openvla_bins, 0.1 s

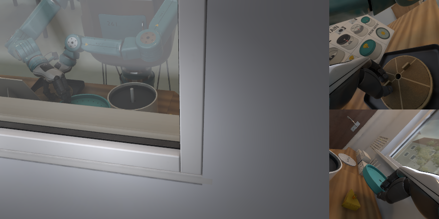R -325 -32 1408, 35 91 20, 56 -3 -83, 2, tips 15 38 125, 21 54 126, 4 56 125. L -423 -61 1675, 0 80 60, 80 -36 49, 23, tips 15 -28 124, 21 -66 125, 4 -66 126. Camera 960, -3 -81 -59

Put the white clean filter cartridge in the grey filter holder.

128 128 128 128 128 128 0 128 128 128 128 128 128 128 128 128 132 120 122 128 128 128 60 128 128 128 128 128 128 128 128 128
